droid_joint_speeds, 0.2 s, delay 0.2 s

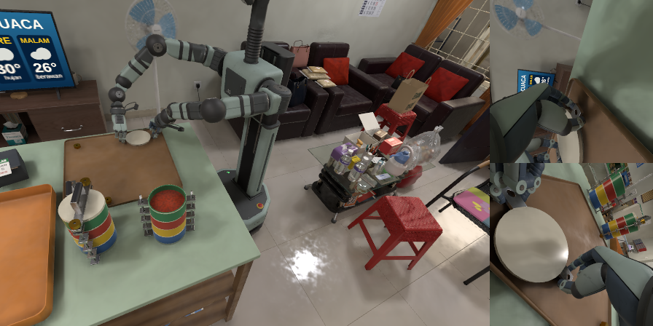R joints 108 19 2 69 -33 -27 -79, 597 -214 17, 17 -5 -99, 24 97 -1, 8, tips 13 25 104, 13 54 105, 6 37 58, -8 34 52. L joints 93 -2 63 84 20 3 -114, 459 -178 18, 39 -11 -92, 25 97 -1, 8, tips 13 -24 104, 13 -54 105, 5 -37 60, -9 -34 54. Torso joints 679. Base. Camera 827 809 810, -54 -51 -67, -77 62 15

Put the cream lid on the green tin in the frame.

[0.20, 0.00, -0.04, 0.16, 0.03, -0.01, 0.06, 1.00, 0.000, 0.000, 0.000, 0.000, 0.000, 0.000, 0.000, 0.000, -0.007, 0.000, 0.005, -0.009, 0.14, 0.04, 0.07, 0.11, 0.08, -0.02, 0.10, 1.00, 0.000, 0.000, 0.000, 0.000, 0.000, 0.000, 0.000, 0.000, -0.007, 0.000, 0.000, -0.006, 0.002, 0.000, 0.000, 0.00]
